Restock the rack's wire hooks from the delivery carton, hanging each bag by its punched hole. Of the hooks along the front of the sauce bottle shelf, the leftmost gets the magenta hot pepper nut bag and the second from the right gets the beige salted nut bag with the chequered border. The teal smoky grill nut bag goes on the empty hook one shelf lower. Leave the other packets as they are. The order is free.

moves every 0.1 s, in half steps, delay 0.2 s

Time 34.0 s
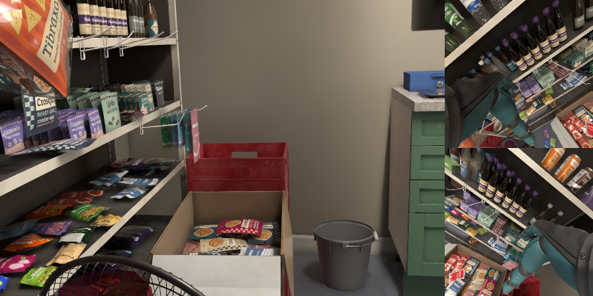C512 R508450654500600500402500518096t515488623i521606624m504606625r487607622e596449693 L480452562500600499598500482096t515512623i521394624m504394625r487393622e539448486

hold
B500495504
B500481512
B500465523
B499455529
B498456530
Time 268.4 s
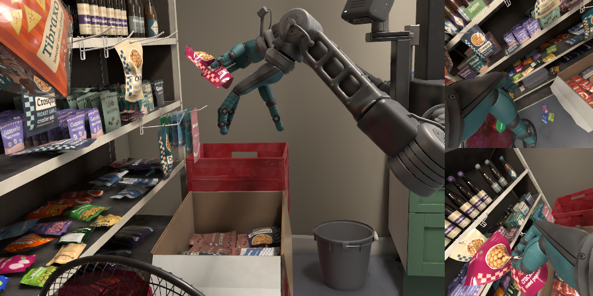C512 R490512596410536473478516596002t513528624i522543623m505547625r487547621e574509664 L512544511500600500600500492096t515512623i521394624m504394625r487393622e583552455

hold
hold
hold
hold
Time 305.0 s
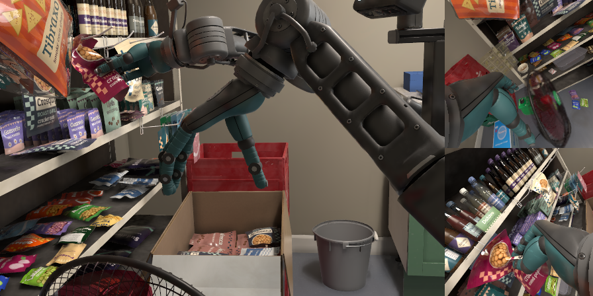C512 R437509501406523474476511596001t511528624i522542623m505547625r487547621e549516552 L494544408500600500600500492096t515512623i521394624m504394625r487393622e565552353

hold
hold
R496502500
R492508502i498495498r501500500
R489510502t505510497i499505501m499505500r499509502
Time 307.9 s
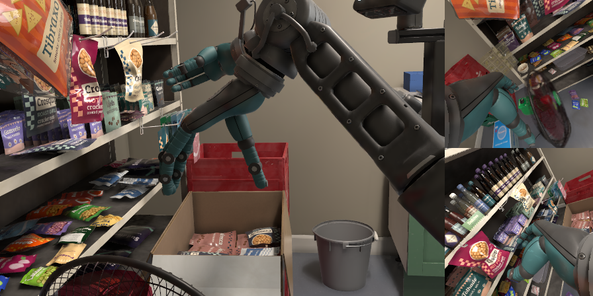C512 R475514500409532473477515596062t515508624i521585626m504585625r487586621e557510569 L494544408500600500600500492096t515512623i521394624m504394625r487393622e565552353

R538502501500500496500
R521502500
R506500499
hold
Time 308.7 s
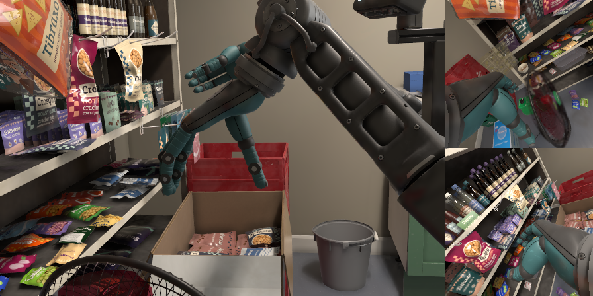C512 R483515500410535473477516596062t515508624i521585626m504585625r487586621e559508572 L494544408500600500600500492096t515512623i521394624m504394625r487393622e565552353

hold
hold
hold
hold
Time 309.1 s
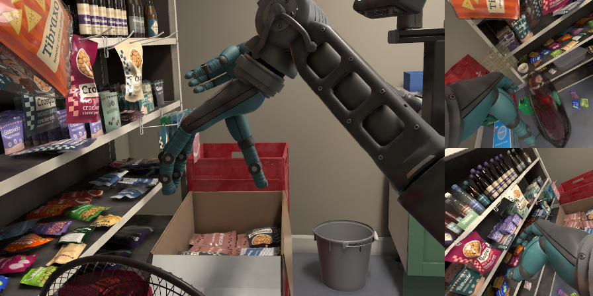C512 R483515500410535473477516596062t515508624i521585626m504585625r487586621e559508571 L494544408500600500600500492096t515512623i521394624m504394625r487393622e565552353

hold
hold
hold
hold
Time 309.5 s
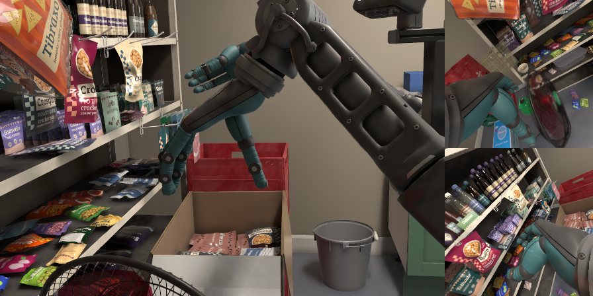C512 R483515500410535473477516596062t515508624i521585626m504585625r487586621e559508571 L494544408500600500600500492096t515512623i521394624m504394625r487393622e565552353

hold
hold
hold
hold
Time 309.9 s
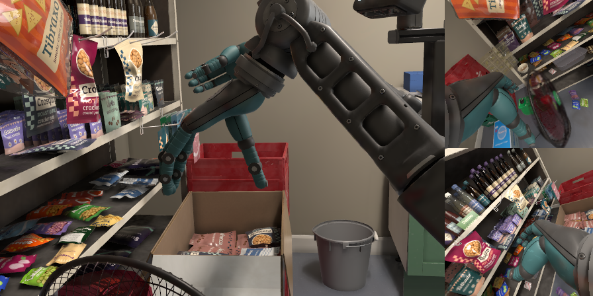C512 R483515500410535473477516596062t515508624i521585626m504585625r487586621e559508571 L494544408500600500600500492096t515512623i521394624m504394625r487393622e565552353

hold
hold
hold
hold
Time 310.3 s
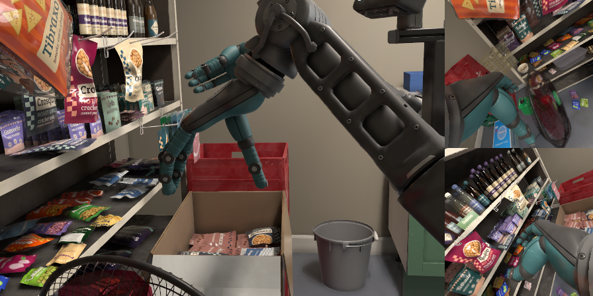C512 R483515500410535473477516596062t515508624i521585626m504585625r487586621e559508571 L494544408500600500600500492096t515512623i521394624m504394625r487393622e565552353

hold
hold
hold
hold
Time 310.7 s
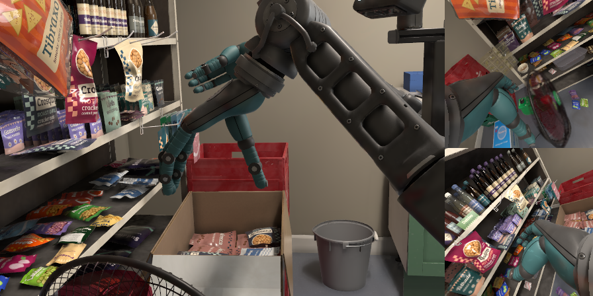C512 R483515500410535473477516596062t515508624i521585626m504585625r487586621e559508571 L494544408500600500600500492096t515512623i521394624m504394625r487393622e565552353

hold
hold
hold
hold
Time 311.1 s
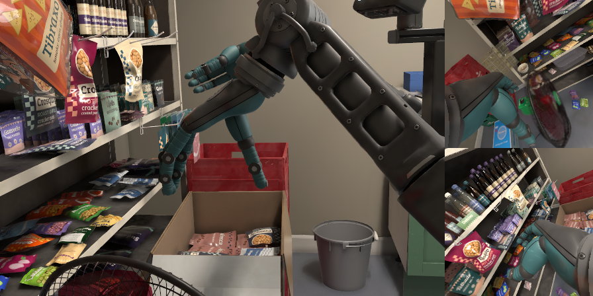C512 R483515500410535473477516596062t515508624i521585626m504585625r487586621e559508571 L494544408500600500600500492096t515512623i521394624m504394625r487393622e565552353

hold
hold
hold
hold
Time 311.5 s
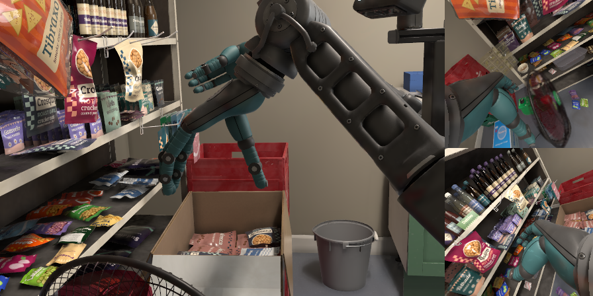C512 R483515500410535473477516596062t515508624i521585626m504585625r487586621e559508571 L494544408500600500600500492096t515512623i521394624m504394625r487393622e565552353

hold
hold
hold
hold
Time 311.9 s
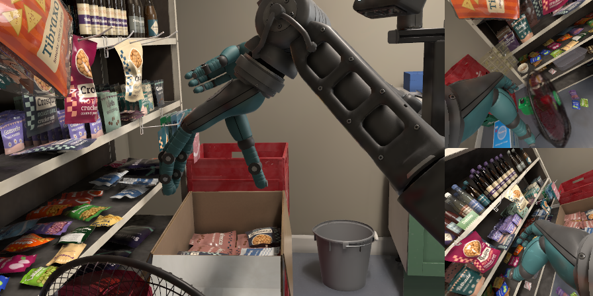C512 R483515500410535473477516596062t515508624i521585626m504585625r487586621e559508571 L494544408500600500600500492096t515512623i521394624m504394625r487393622e565552353

hold
hold
hold
hold
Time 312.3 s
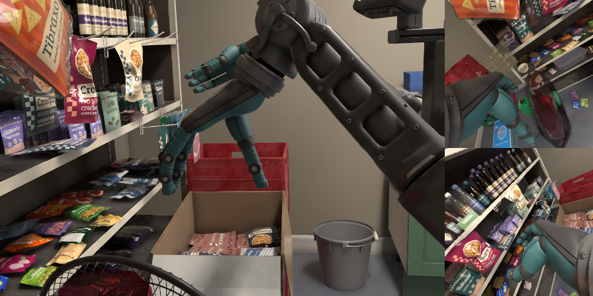C512 R483515500410535473477516596062t515508624i521585626m504585625r487586621e559508571 L494544408500600500600500492096t515512623i521394624m504394625r487393622e565552353

done
